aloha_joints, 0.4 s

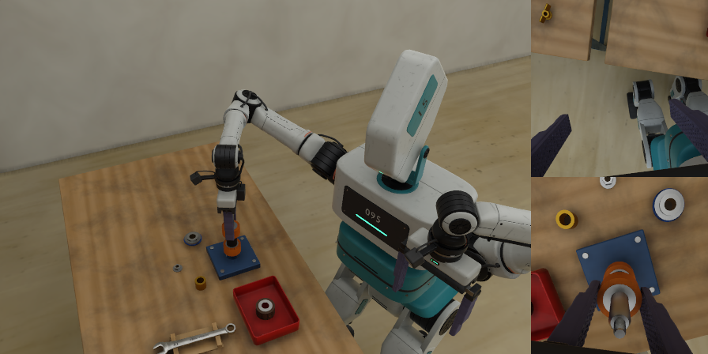R joints 141 71 -126 122 -70 94 -91, 351 -328 131, 0 0 -100, -68 -73 0, 51. L joints -2 133 44 115 -34 98 -132, 279 247 299, 0 0 -100, 0 -100 0, 128. Torso joints 275. Base. Camera 924 501 1129, -50 -59 -63, -76 65 0
[-0.041, 2.320, 0.761, 2.011, -0.599, 1.711, -2.303, 1.00, 2.466, 1.246, -2.192, 2.121, -1.226, 1.645, -1.590, 0.40, 0.275, 0.000, 0.000, 0.000]

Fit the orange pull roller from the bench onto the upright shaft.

[-0.042, 2.321, 0.761, 2.010, -0.599, 1.711, -2.303, 1.00, 2.459, 1.248, -2.193, 2.124, -1.231, 1.639, -1.589, 0.55, 0.275, 0.000, 0.000, 0.000]
